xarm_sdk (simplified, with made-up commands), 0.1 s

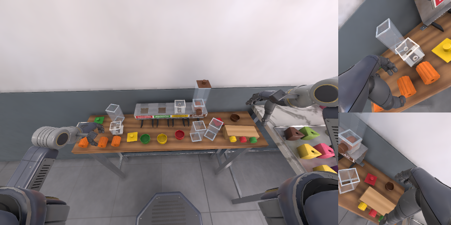R 420 -387 1045, 0 0 -100, 100 0 0, 96, tips 15 -12 123, 21 106 124, 4 106 125, -13 107 122, -28 104 102. L 427 353 872, 0 0 -100, -100 1 0, 59, tips 15 -10 124, 24 -83 125, 6 -84 125, -10 -40 66, -22 -39 60. Base. Camera 110 -3 1420, 65 -3 -76, -4 -100 0
right.set_servo_cartesian([419.9, -387.1, 1044.7, -179.9, -0.1, 89.9])
right.set_gripper_position(850)
right.move_thumb(14.9, -12.0, 123.1)
right.move_index(21.1, 105.6, 124.2)
right.move_middle(3.9, 106.3, 125.3)
right.move_ring(-12.5, 106.7, 121.6)
right.move_little(-28.1, 104.4, 102.2)
left.set_servo_cartesian([427.2, 352.5, 872.2, -179.9, 0.1, -90.7])
left.set_gripper_position(518)
left.move_thumb(14.8, -10.0, 124.1)
left.move_index(23.6, -83.4, 125.3)
left.move_middle(6.4, -83.6, 125.4)
left.move_ring(-9.8, -39.9, 65.9)
left.move_little(-21.5, -38.9, 59.8)
base.move(0.0, 0.0, 0.0)

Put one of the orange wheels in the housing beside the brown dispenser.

right.set_servo_cartesian([419.8, -387.3, 1044.7, -180.0, -0.1, 89.9])
left.set_servo_cartesian([427.2, 352.4, 868.8, -179.9, 0.2, -90.6])
left.set_gripper_position(520)
left.move_thumb(14.7, -9.7, 124.0)
left.move_index(23.7, -82.9, 125.3)
left.move_middle(6.5, -83.0, 125.4)
left.move_ring(-9.8, -39.8, 66.0)
left.move_little(-21.7, -38.9, 59.5)
base.move(-0.2, -0.2, 0.0)
